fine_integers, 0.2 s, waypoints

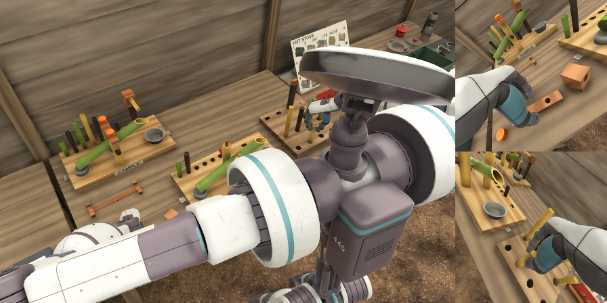R 533 -359 908, 0 0 -100, 76 65 0, 13, tips 21 41 153, 30 74 155, 6 74 154. L 375 476 827, 1 -1 -100, -100 -6 0, 46, tips 21 -24 154, 30 -91 155, 6 -91 155. Base. Camera -297 423 1985, 60 -26 -76, -39 -92 1
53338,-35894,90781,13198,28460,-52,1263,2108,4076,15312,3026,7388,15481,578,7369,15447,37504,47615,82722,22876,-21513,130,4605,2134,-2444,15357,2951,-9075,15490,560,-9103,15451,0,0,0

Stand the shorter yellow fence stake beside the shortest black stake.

53332,-35888,93059,13035,28455,-25,18,2225,5146,15042,2918,6474,15169,587,7088,15343,37518,47626,82734,22852,-21459,23,4599,2128,-2448,15271,2949,-8998,15466,559,-9089,15446,-2,-5,0
